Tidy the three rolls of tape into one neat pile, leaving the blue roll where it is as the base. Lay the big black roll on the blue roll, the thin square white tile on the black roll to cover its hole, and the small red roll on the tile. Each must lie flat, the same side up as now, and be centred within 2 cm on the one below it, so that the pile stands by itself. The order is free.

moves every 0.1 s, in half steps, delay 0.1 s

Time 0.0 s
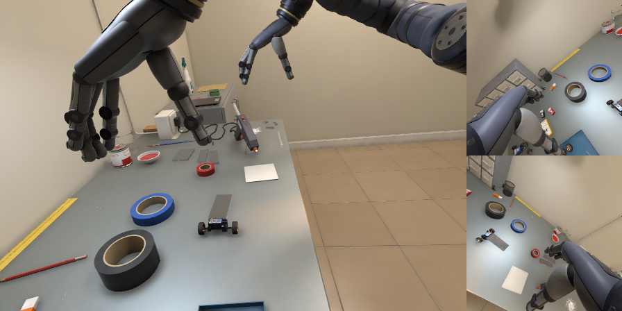C526 R514529419500600500400500509096t515488623i521606624m504606625r487607622l472604602e608504450 L468525316500600500600500491096t515512623i521394624m504394625r487393622l472396602e512495237

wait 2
Ri501500500r500489501l500498501
Ri502500500m501500500r500458494l502476507
Rm502500500r502436467l506446496
Rm502500500r503448447l507438468
Ri501500500r502475456l504461454
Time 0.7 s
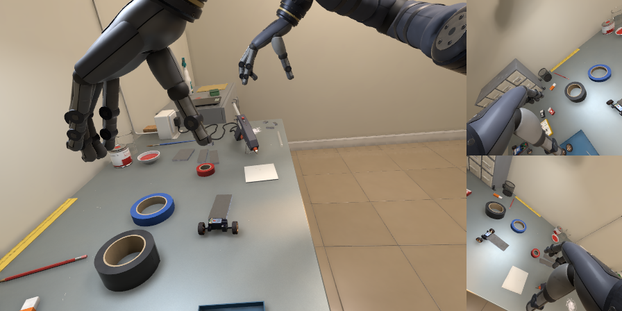C526 R514529419500600500400500509096t515488623i523605624m505606625r488551604l476564606e608504450 L468525316500600500600500491096t515512623i521394624m504394625r487393622l472396602e512495237

Rl502488462
hold
Rr500501495l501501494
Rl500500498
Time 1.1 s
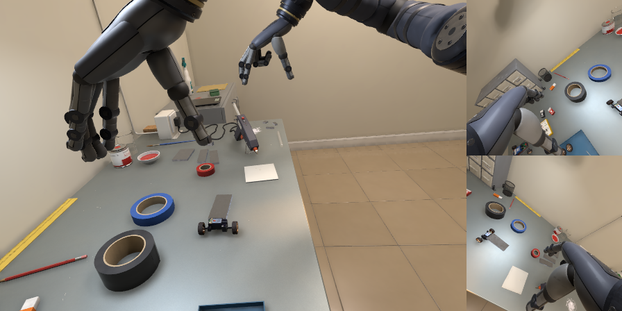C526 R514529419500600500400500509096t515488623i524605624m506606625r490539571l479539562e608504450 L468525316500600500600500491096t515512623i521394624m504394625r487393622l472396602e512495237

R497506502
R491518505498502501500e489528505
R483528506495504503500e481548507 L500500500
R474538504494504501500e475562506
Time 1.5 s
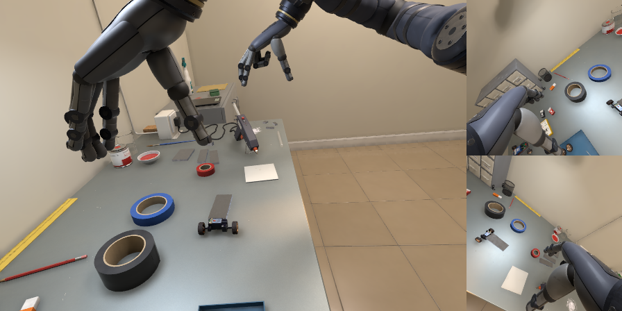C526 R513530420500600500401500510096t515488623i524605624m506606625r490540566l478539560e607506450 L469525316500600500600500491096t515512623i521394624m504394625r487393622l472396602e512495237

R468548498494504501500e462570507
R459554487494504501500e452578501
R448554473495502503500e438582494
R442554458498498504500e425584485
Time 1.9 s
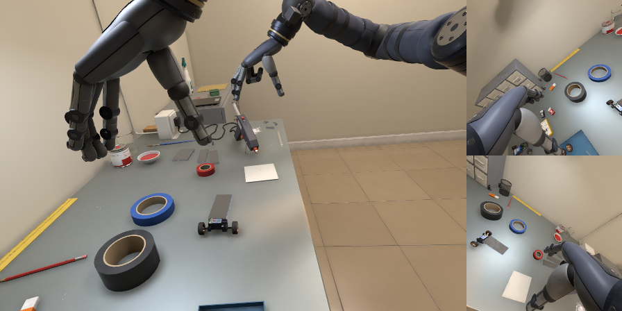C526 R506540419498600494401499513096t515488623i524605624m506606625r490540566l478539560e599521451 L469525316500600500600500491096t515512623i521394624m504394625r487393622l472396602e512495237

R437550443500496504500e418574477
R435542427501494506500e411564470
R436530418504494507500e410554464
R440520413504492507500e411542458
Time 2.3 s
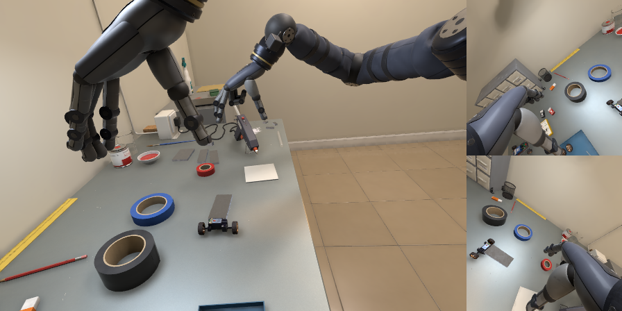C526 R492551407496600493401496510096t515488623i524605624m506606625r490540566l478539560e581538446 L468525316500600500600500491096t515512623i521394624m504394625r487393622l472396602e512495237

R447510413507490507500e418530458
R458504420507492507500e428522459
R467498431507494507500e443514464
R477496446504494507500e461508475
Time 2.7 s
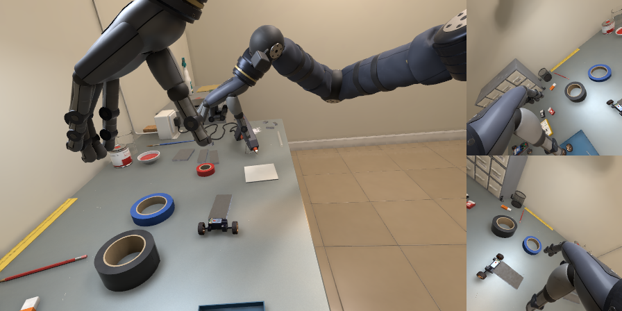C526 R481554388491600497400491504096t515488623i524605624m506606625r490540566l478539560e563545437 L468525316500600500600500491096t515512623i521394624m504394625r487393622l472396602e512495237

R487496468503496505500
R494498487
hold
hold
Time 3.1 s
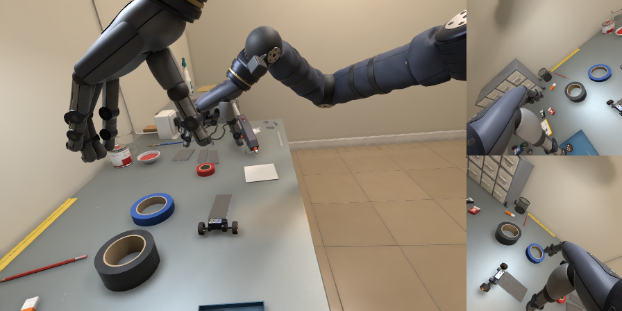C526 R477553380488599500401488501096t515488623i524605624m506606625r490540566l478539560e557546433 L468525316500600500600500491096t515512623i521394624m504394625r487393622l472396602e512495237

R491508489t500502501i500497501m500498500
R479516478499498503500t500510501i500487501m500490500
R464524461500496504500t500511501i500485501m500488500
R453532449500496504500t500513501i500488500m500488500
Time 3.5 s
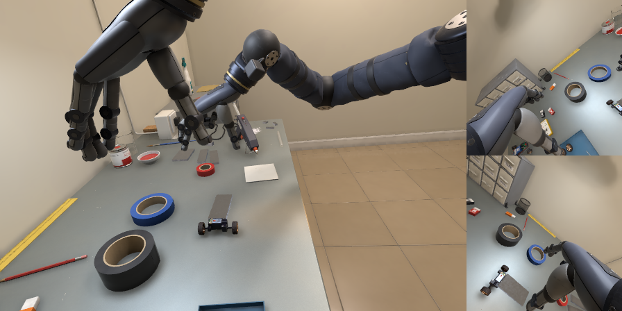C526 R475555378487599499401487500096t515491624i524601626m506603625r490540566l478539560e555547431 L469525316500600500600500491096t515512623i521394624m504394625r487393622l472396602e512495237

R443538441500496507500t500512500i500490500m500488500
R441540438500496507500t500512500i500489500m500488500
R441542438500496507500t500512500i500489500m500488500
R440540436500496507500t500511500i500495500m500488500
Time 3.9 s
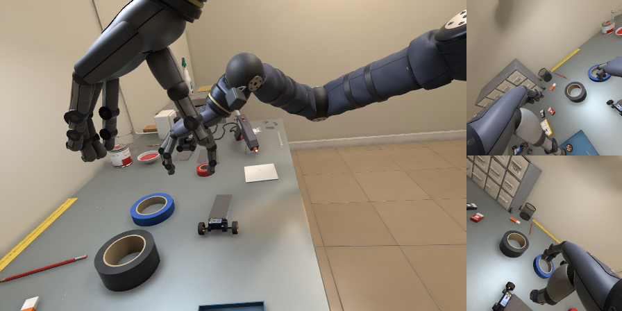C526 R463563366483599499401483497064t515507624i524584626m506587625r490540566l478539560e547552421 L468525316500600500600500491096t515512623i521394624m504394625r487393622l472396602e512495237

R440542436500496507500t500511499i500496499m500495499r500500499l501500499
R441542438500496507500t500500499i500497500m500498500l501500500
R448544445500496507500t500501500i500498500m500498500
R456544452500496507500t501516497i499490499m500489498r500501498l500500499
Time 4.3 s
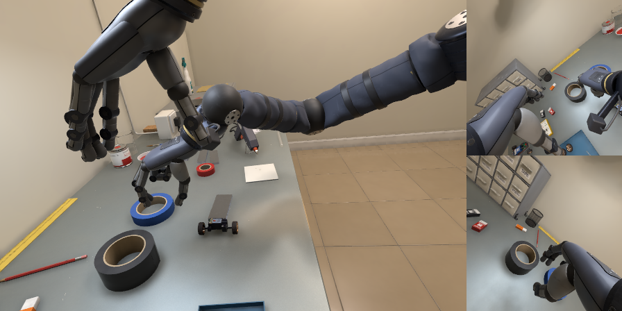C526 R448573350479598498403478494045t515517624i524577625m506578625r490540566l479539559e538557405 L468525316500600500600500491096t515512623i521394624m504394625r487393622l472396602e512495237

R467544466t500502501i500499500m500498500r500500501l500500501
R480538479t501511498i500494499m500495499r500500499l500500499e495508480
R491528489499500503500t499492501i501504500m500505501r500500501l500500501
R496516498
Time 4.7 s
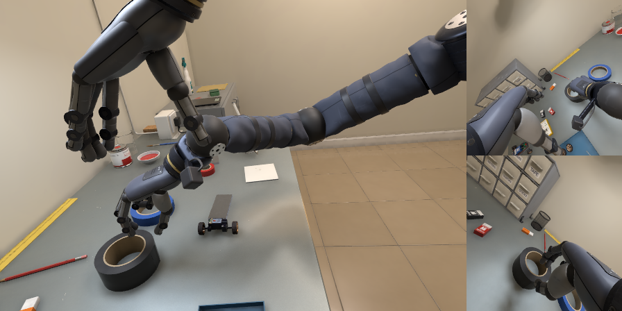C526 R442581344477597498403477492033t515524624i523572625m506572625r490540566l479539559e536559400 L468525316500600500600500491096t515512623i521394624m504394625r487393622l472396602e512495237

R500510500i500504501
hold
hold
hold
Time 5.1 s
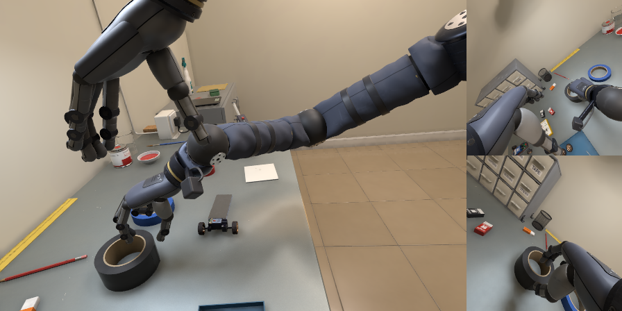C526 R442584343475597498403475492042t515519624i524575626m506575625r490540566l478539560e537560399 L468525316500600500600500491096t515512623i521394624m504394625r487393622l472396602e512495237

R499510503
R499524503
R497536502
R497540499
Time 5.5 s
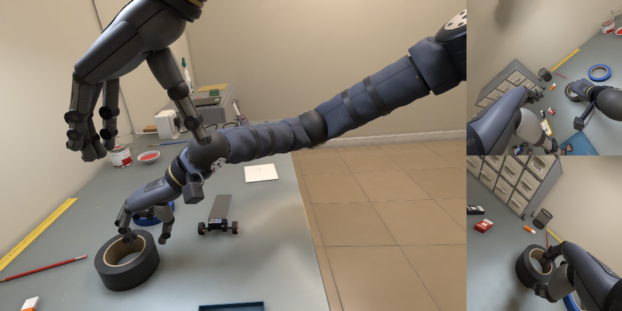C526 R441588344476597498403476492042t515519624i524575626m506575625r490540566l478539560e537561399 L468525316500600500600500491096t515512623i521394624m504394625r487393622l472396602e512495237

R500536500
R500532500t500504500i500496499m500496500
R500522500i500497500m500499500
R500512500t501510499i500494499m500496499r500500498l500500498
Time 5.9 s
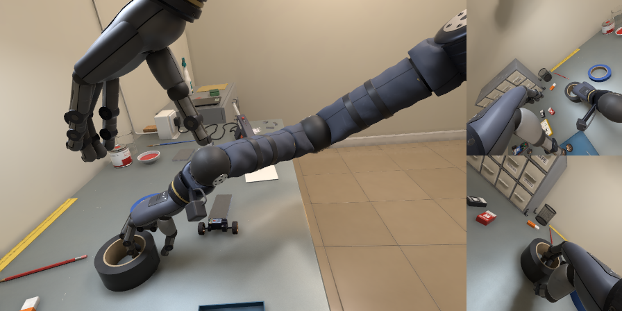C526 R441595344476597498403475492038t515520624i524573625m506574625r490540566l478539560e539564398 L468525316500600500600500491096t515512623i521394624m504394625r487393622l472396602e512495237

Rt500501500i500499500m500499500r500499500l501500500
R500502500t501508498i500496499m500495499r500500499l501500499
Rt500500501i500498501m500498501r500500501l500500501
Rt500501501i500497501m500496501
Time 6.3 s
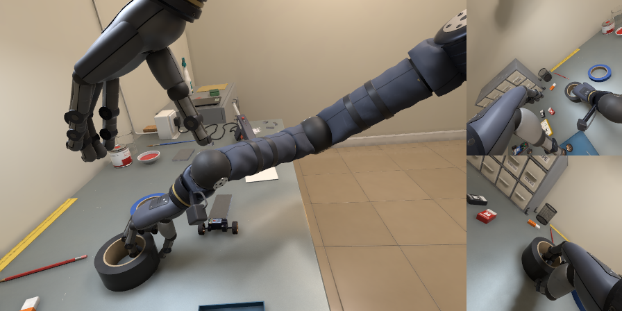C526 R441596344476597498403475492026t516528623i524569625m506570624r490540565l479539559e539564398 L468525316500600500600500491096t515512623i521394624m504394625r487393622l472396602e512495237

Rt499500502i500497501m500497501l500500501
Rt500503500i500494500m500495500
Rt500505500i500493500m500495500
Rt500506500i500493500m500495500
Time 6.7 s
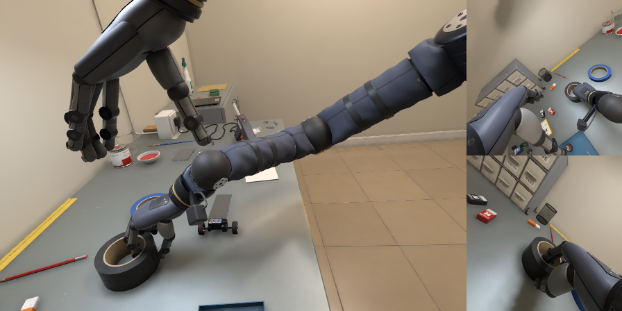C526 R441596344475597498403475492021t515529624i524564626m506565625r490540566l479539560e539564398 L468525316500600500600500491096t515512623i521394624m504394625r487393622l472396602e512495237

Ri500499499m500495500
Rt500501500i500496499m500499500
Rt500509497i499492498m500496498r500500499l500500499
Rt501517494i498488497m500492496r500500497l501500497
Rt502523491i498486495m500490495
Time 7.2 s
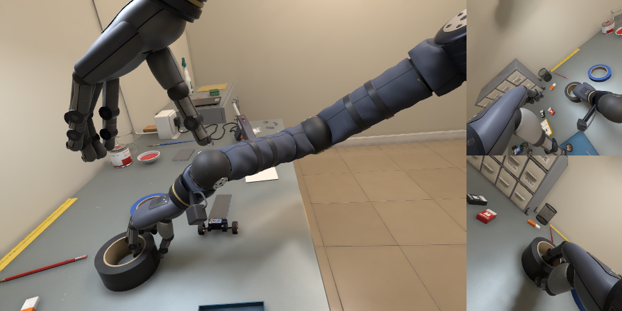C526 R441596344475597498403475492018t515530625i524563626m506563626r490540566l479539560e539564398 L468525316500600500600500491096t515512623i521394624m504394625r487393622l472396602e512495237

Rt502522492r500500497
Rt502522492i498486495m499490496r500500497l501500497
hold
Rt502519494i498489497m499492497r500500497
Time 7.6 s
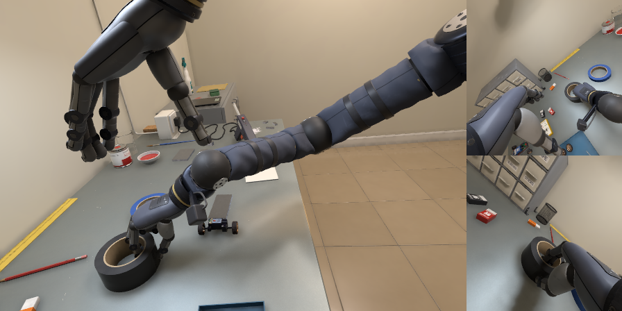C526 R441596344476597498403476492015t515531624i524561626m506562625r490540562l479539556e539564398 L468525316500600500600500491096t515512623i521394624m504394625r487393622l472396602e512495237

R500496500t502516495i498490497m500493497r500500497l500500498
R501482502l500500498
R500464507r500501497
R501452521t502518494i498489496m499492497l500501498
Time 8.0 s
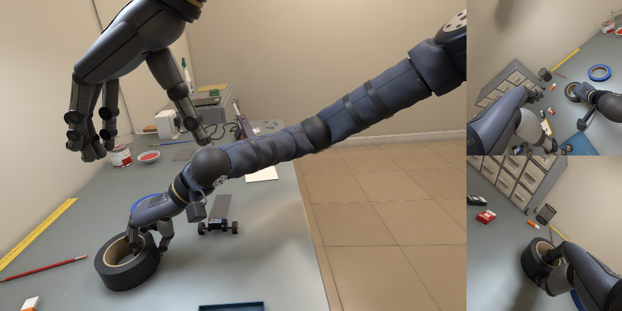C526 R441594344476597498403476492016t515531624i524561626m507563625r490540559l479539553e539564398 L468525316500600500600500491096t515512623i521394624m504394625r487393622l472396602e512495237

R501448537t503520493i498488496m499490496
R500456561t503522492i498487495m499489495r499501499e507472545
R499466583r499502499l500501499
R497476598
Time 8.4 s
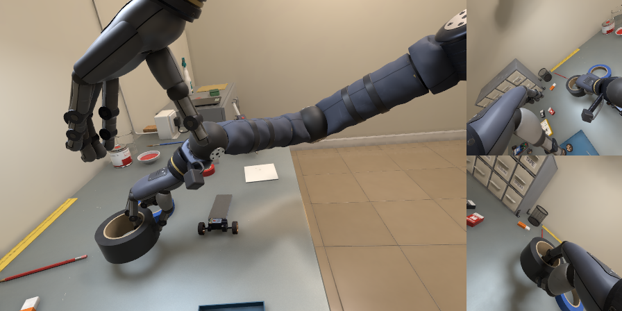C526 R441584357476597498403476492015t515531624i524561626m506563625r490541557l479540551e540558408 L468525316500600500600500491096t515512623i521394624m504394625r487393622l472396602e512495237

R498486604i498487496l500501500
R498490604
R499494599
R501498582
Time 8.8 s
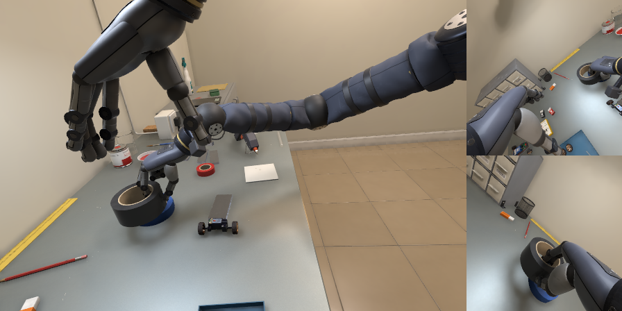C526 R440582377476597498403476492015t515532624i524561626m507563625r490542556l478541551e545555416 L468525316500600500600500491096t515512623i521394624m504394625r487393622l472396602e512495237

R502502560
R500506535
R500506516
R500504504501500502500
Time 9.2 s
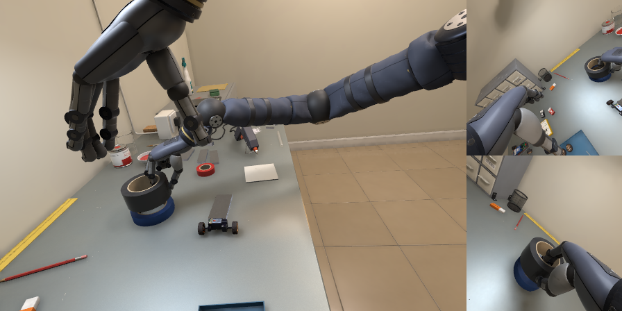C526 R440583388476597497403476492015t515532624i524561626m507563625r490542556l478541551e549554422 L468525316500600500600500491096t515512623i521394624m504394625r487393622l472396602e512495237

hold
Rt505522492r500501499
hold
R502500499
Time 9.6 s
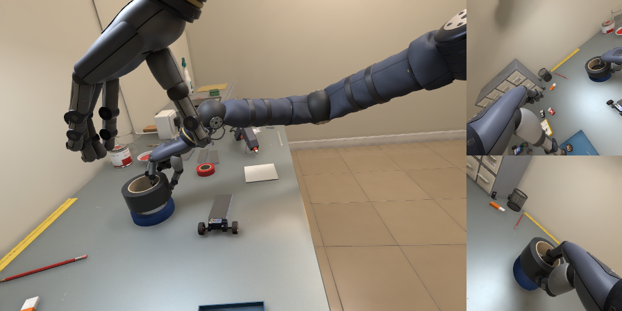C526 R440583389476597498403476492015t515532624i524561626m507563625r490543556l478541551e549554422 L468525316500600500600500491096t515512623i521394624m504394625r487393622l472396602e512495237

R502508499
R502518499
R502520499
R500518500
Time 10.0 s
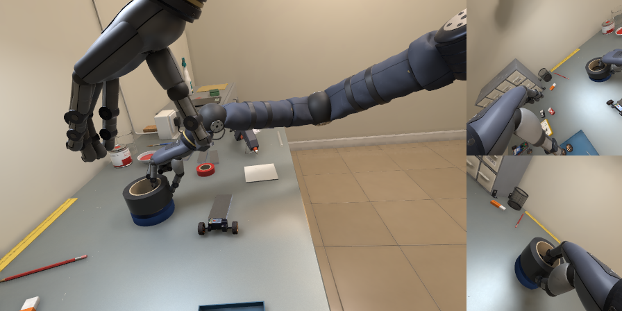C526 R440587389476597498403476492015t516532624i524561626m507563625r490543556l478541551e550555421 L468525316500600500600500491096t515512623i521394624m504394625r487393622l472396602e512495237

R500512500
R502510499
hold
hold
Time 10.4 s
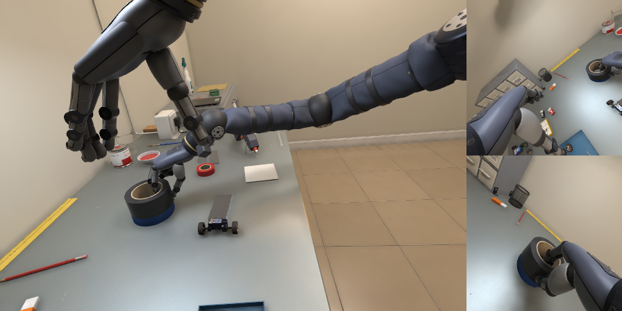C526 R440589389476597498403475492015t516531624i524561626m506562625r490543556l478541551e550556421 L468525316500600500600500491096t515512623i521394624m504394625r487393622l472396602e512495237

hold
R500500500t502511497i499493498m500495498e498494504
R500502500t500501500i500499500m500499500
Rt500499500i500502500m500502500
Rt500498500i500503500m500503500
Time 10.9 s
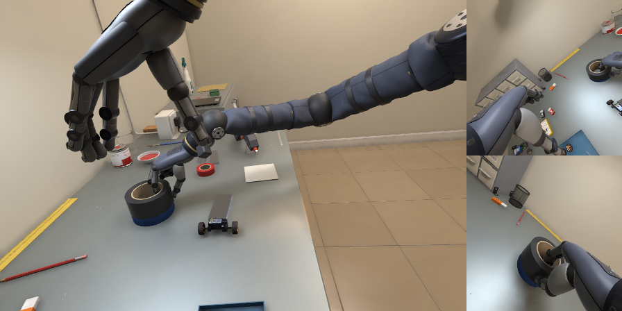C526 R440590389475597498403475492018t516530625i525562627m507563626r490543556l478541551e550556422 L468525316500600500600500491096t515512623i521394624m504394625r487393622l472396602e512495237

R500500500t500497500i500504500m500504500
R500494500t500493500i499510499m500507500r500499502l500500502
R500478500t500489500i499511499m500509500r500497503l500499504
R500462500t500492500r500499505l500499503
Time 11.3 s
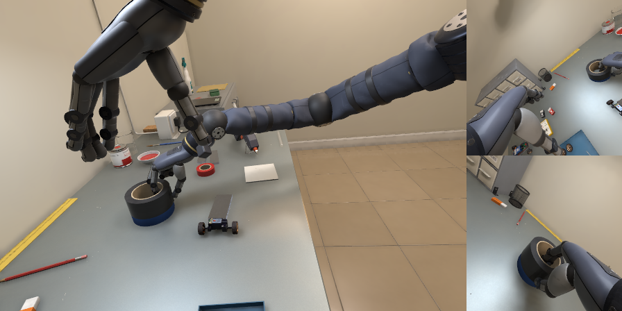C526 R440589389475597498403475492025t516527625i524567626m507567626r490543556l478541551e550555422 L468525316500600500600500491096t515512623i521394624m504394625r487393622l472396602e512495237

R502450499t500496500r500499503l501498505
R502448499i500501500r500501505l501500503
R500460500i500499500r500499505
R500478500i500499500l500500502
